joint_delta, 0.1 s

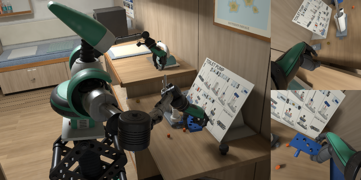R joints 102 76 -102 133 51 -63 75, 463 -214 904, 1 11 -99, 100 -9 0, 50, tips 15 15 124, 24 80 125, 7 80 125, -10 42 56, -22 42 51. L joints 91 84 -77 96 114 -67 -42, 493 379 974, -1 0 -100, -64 77 0, 11, tips 15 -28 124, 15 -66 126, 6 -44 74, -10 -40 66, -22 -39 60. Torso joints 222. Base. Camera 65 -1104 1550, 15 89 -42, 97 -21 -10

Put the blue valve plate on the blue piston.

R528424537508545438539485t502529493i499484497m499486497r500501499l500500500 L500500500500501500500501t500500500i500500500m500500500r500500499l500500500
